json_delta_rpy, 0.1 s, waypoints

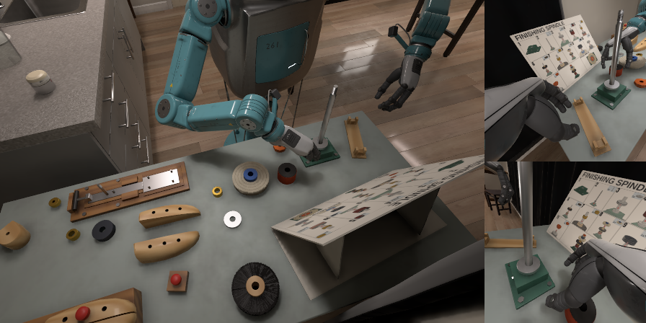R 506 -131 79, -19 41 -89, 91 42 0, 45, tips 15 6 124, 15 87 125, 6 44 74. L 481 161 131, -20 -41 -89, -90 44 0, 33, tips 15 -23 124, 23 -71 125, 7 -71 125. Base. Camera 865 -467 661, -56 22 -80, 43 90 -5

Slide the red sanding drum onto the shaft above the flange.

{"right": {"position": {"x": 4.0, "y": -76.4, "z": 0.1}, "rotation": {"roll": 0.2, "pitch": 0.3, "yaw": -9.0}, "grip": 0.45, "thumb": {"thumb_x": -0.1, "thumb_y": 1.0, "thumb_z": 0.0}, "index": {"index_x": -0.1, "index_y": -2.0, "index_z": 0.1}, "middle": {"middle_x": 0.0, "middle_y": 0.0, "middle_z": 1.0}}, "left": {"position": {"x": 0.4, "y": -0.3, "z": 0.4}, "rotation": {"roll": 0.0, "pitch": 0.1, "yaw": 0.2}, "thumb": {"thumb_x": 0.7, "thumb_y": -0.8, "thumb_z": -0.3}, "index": {"index_x": 0.9, "index_y": 0.0, "index_z": 0.0}, "middle": {"middle_x": -0.1, "middle_y": -0.7, "middle_z": -0.3}}, "base": {"forward": -0.2, "left": -0.1, "turn_left": 0.0}}
